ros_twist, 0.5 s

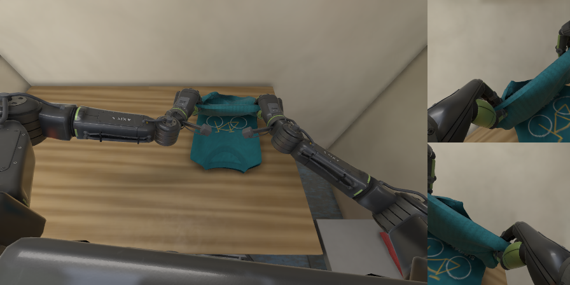R 595 -106 158, 61 15 -78, 77 10 63, 1, tips 13 41 122, 20 57 126, 5 58 127, -13 50 122, -28 50 109. L 580 111 172, 61 -14 -78, -77 9 -63, 0, tips 20 -34 124, 22 -52 126, 5 -48 126, -13 -47 121, -28 -49 109. Base. Head 6 54. Camera 96 7 625, 58 6 -82, 10 -100 0

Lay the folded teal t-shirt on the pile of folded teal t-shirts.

right_twist: {linear: {x: -0.051, y: -0.004, z: -0.051}, angular: {x: -0.01, y: 0.04, z: 0.00}}
right_gripper: {position: 0.000}
right_thumb: {thumb_x: 0.000, thumb_y: 0.000, thumb_z: 0.000}
right_index: {index_x: 0.000, index_y: 0.000, index_z: 0.000}
right_middle: {middle_x: 0.000, middle_y: -0.002, middle_z: -0.001}
right_ring: {ring_x: 0.000, ring_y: 0.000, ring_z: 0.000}
right_little: {little_x: 0.000, little_y: 0.000, little_z: 0.000}
left_twist: {linear: {x: -0.053, y: -0.005, z: -0.056}, angular: {x: 0.01, y: 0.04, z: 0.00}}
left_gripper: {position: 0.000}
left_thumb: {thumb_x: 0.000, thumb_y: 0.000, thumb_z: 0.000}
left_index: {index_x: 0.000, index_y: 0.000, index_z: 0.000}
left_middle: {middle_x: 0.000, middle_y: 0.000, middle_z: 0.000}
left_ring: {ring_x: 0.000, ring_y: 0.000, ring_z: 0.000}
left_little: {little_x: 0.000, little_y: 0.000, little_z: 0.000}
cmd_vel: {linear: {x: 0.000, y: 0.000}, angular: {z: 0.000}}
head: {pan: 0.00, tilt: 0.00}
